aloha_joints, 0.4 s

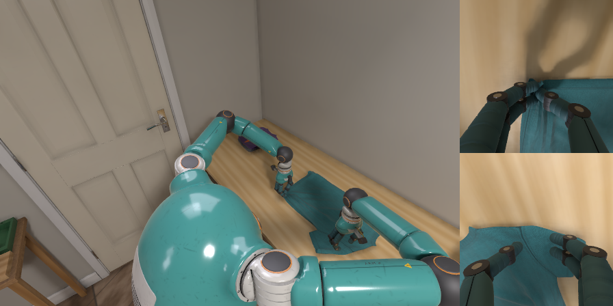R joints 102 64 -84 113 88 -76 -91, 459 -163 812, 0 0 -100, -95 31 0, 40, tips 0 -29 146, 12 28 147, -12 28 147. L joints 108 64 -98 107 -91 65 67, 483 186 778, 1 1 -100, 100 1 1, 0, tips 0 8 145, 12 -4 146, -12 -4 146. Torso joints 406. Base. Camera -89 -435 1654, 36 72 -59, 84 -52 -12
[1.883, 1.117, -1.714, 1.869, -1.586, 1.140, 1.164, 0.00, 0.000, 0.008, 0.145, 0.012, -0.004, 0.146, -0.012, -0.004, 0.146, 1.782, 1.124, -1.468, 1.970, 1.531, -1.327, -1.582, 0.32, 0.000, -0.029, 0.146, 0.012, 0.028, 0.147, -0.012, 0.028, 0.147, 0.406, 0.000, 0.000, 0.000]

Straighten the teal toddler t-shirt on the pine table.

[1.881, 1.116, -1.717, 1.867, -1.589, 1.138, 1.164, 0.00, 0.000, -0.021, 0.127, 0.012, 0.018, 0.134, -0.012, 0.019, 0.133, 1.805, 1.054, -1.473, 2.032, 1.514, -1.335, -1.331, 0.32, 0.000, -0.029, 0.145, 0.012, 0.028, 0.147, -0.012, 0.028, 0.147, 0.405, 0.000, 0.000, 0.000]
